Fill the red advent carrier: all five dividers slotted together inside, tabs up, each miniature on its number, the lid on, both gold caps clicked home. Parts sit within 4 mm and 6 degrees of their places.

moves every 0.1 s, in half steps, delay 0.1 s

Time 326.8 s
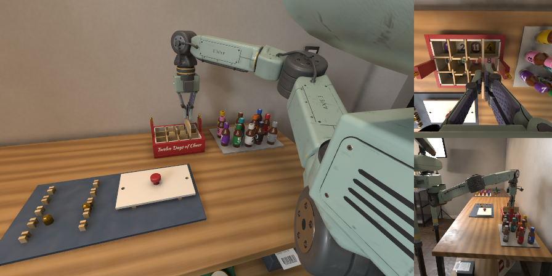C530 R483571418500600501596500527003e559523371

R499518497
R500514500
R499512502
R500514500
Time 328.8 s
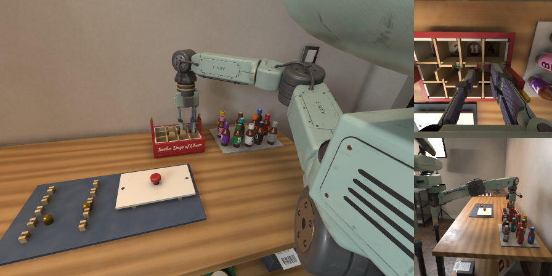C530 R483584418500600500596500528030e561529372

R500414500500484500500
R503408499500480500500
R526418498500474500500
R553440497500472500500
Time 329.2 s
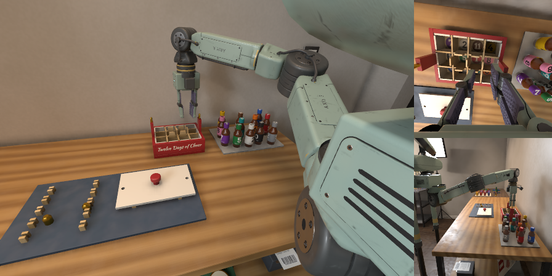C530 R484566418500600501592500539030e559522370

R579474498500474500500
R592500497500478500500
R597514496498478499500
R599514497498478499500
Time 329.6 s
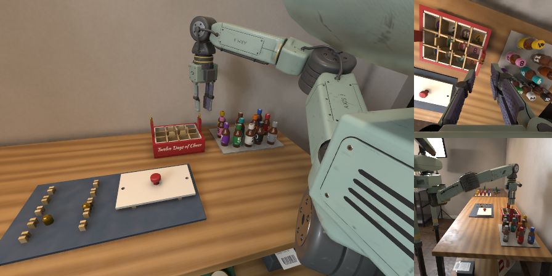C530 R500562417500600501583500556030e571520367

R594518496498478499500
R584522497497478501500
R557534498498480499500
R530542499500486500500
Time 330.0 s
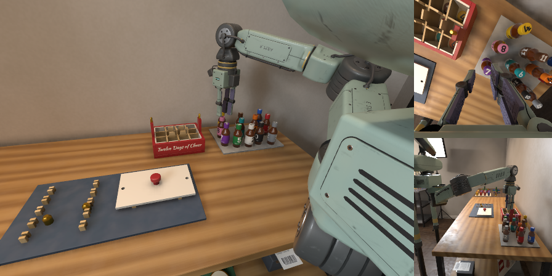C530 R519566416499600500573500568030e587523362

R510532500500492500500
hold
hold
hold
R500514500
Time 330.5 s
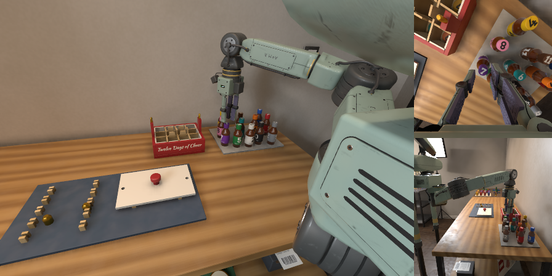C530 R522571416499600500569500572030e591526361

R500528500
R500532500498502499500
R500530500
R500518500
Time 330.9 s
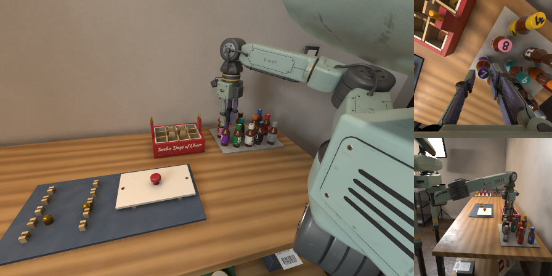C530 R522575416500600500570500572030e592528361

hold
hold
hold
R500500500501500498484
hold
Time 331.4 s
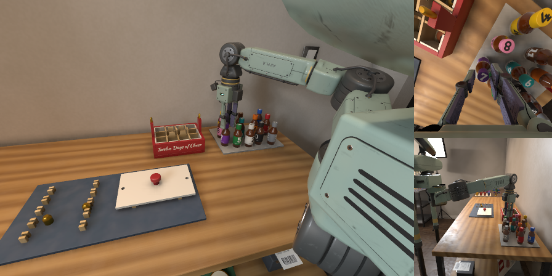C530 R522577416500600500570500571030e592529361

R500500500500500500500
hold
hold
hold
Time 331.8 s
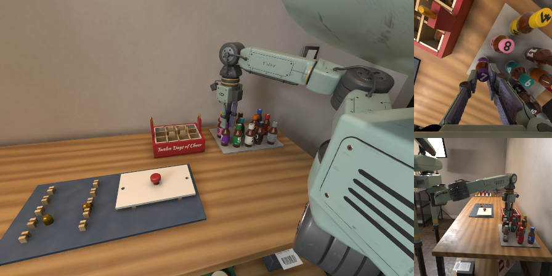C530 R522577416500600500570500571020e592529361

R494482498500498500500
R486446495500494500490
R466426489500488500500
R436430481500484500500
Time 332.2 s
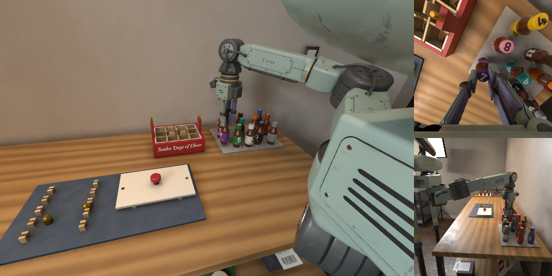C530 R520573416500600500569500573020e591527361

R411442474500482500500
R404448471500482500500
R403452475502482501500
R399456482502482501500
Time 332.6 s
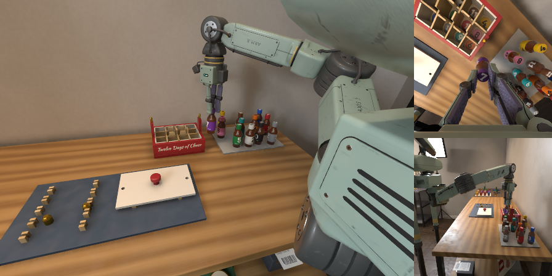C530 R504560411500600500559500581020e578520364

R395468499500482500500
R394482517500484500500
R395494533502484501500
R397500539502484501500
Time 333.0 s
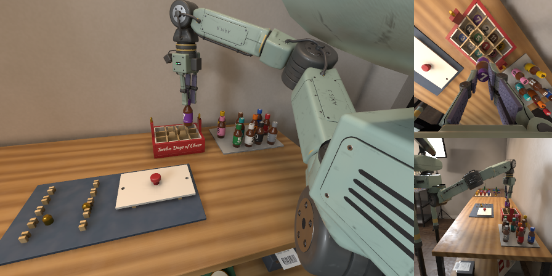C530 R482552410501600500548500588020e557517368

R398508540502482501500
R401518539502480501500
R423536532502482501500
R459554518503486502500
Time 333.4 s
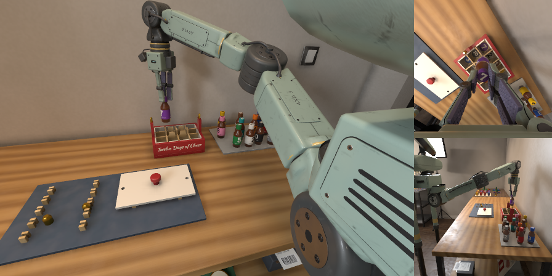C530 R460554418500600499536501593020e530521368

R488550511503492502500
R501524506
R502506501500500500500
hold
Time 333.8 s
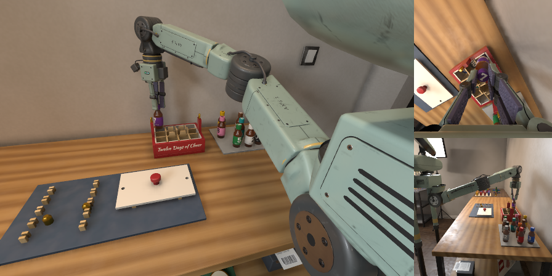C530 R455562421500600500530500595020e526525369

hold
hold
R503508499
R503516499
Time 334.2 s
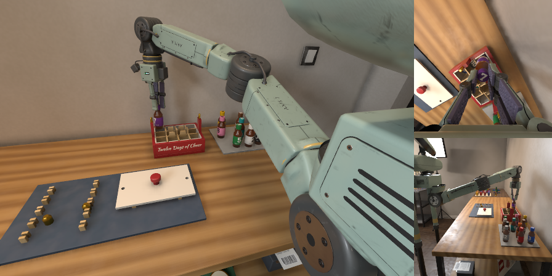C530 R455563421500600500530500595020e526525369

R503524502
R502528501
R500536500
R500540500
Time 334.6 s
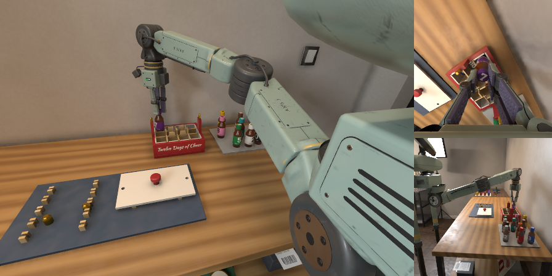C530 R455568421500600500530500596020e528527370

R500540500
R500534500
R500522500
hold
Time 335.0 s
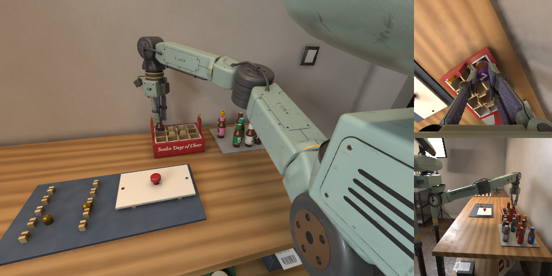C530 R455576421500600500530500595020e530531372

hold
R500502500500500500510
hold
hold
hold
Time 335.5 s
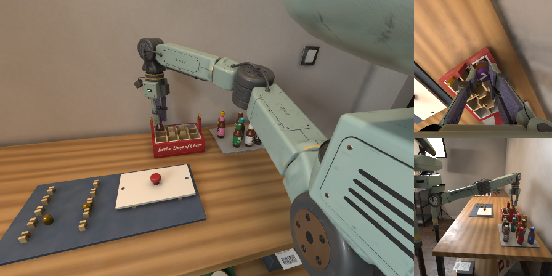C530 R455577421500600500530500595026e530531372

R500494500
R500470500
R506444499500498500500
R534434496
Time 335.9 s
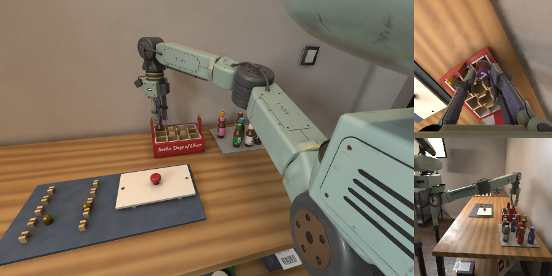C530 R455575421500600500530500595030e530530372

R565442496500498500500
R589454497500498500500
R597466496498496499500
R603486495498496499500
